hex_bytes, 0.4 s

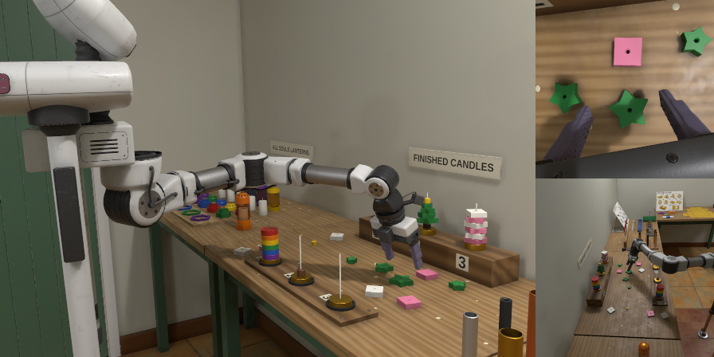R 327 421 1214, 30 93 22, 58 1 -81, 79. Base. Camera 483, -1 17 99, 100 3 0

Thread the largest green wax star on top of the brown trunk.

79D80F8FA800800800471800800800
